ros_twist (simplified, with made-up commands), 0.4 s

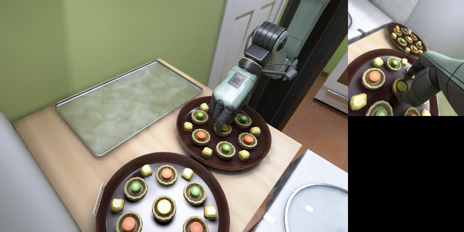R 521 7 49, 3 0 -100, 100 -6 3, 19, tips 20 30 149, 20 84 150, 8 52 82, -14 49 73. Base. Camera 969 167 511, -54 -44 -71, -68 73 7

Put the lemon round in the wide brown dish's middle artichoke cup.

twist: {linear: {x: -0.005, y: -0.052, z: 0.090}, angular: {x: 0.00, y: 0.00, z: -0.01}}
gripper: {position: 0.022}
thumb: {thumb_x: 0.000, thumb_y: -0.003, thumb_z: 0.000}
index: {index_x: -0.003, index_y: 0.006, index_z: 0.000}
middle: {middle_x: 0.000, middle_y: -0.001, middle_z: 0.011}
ring: {ring_x: 0.003, ring_y: -0.002, ring_z: 0.008}
cmd_vel: {linear: {x: 0.000, y: 0.000}, angular: {z: 0.000}}
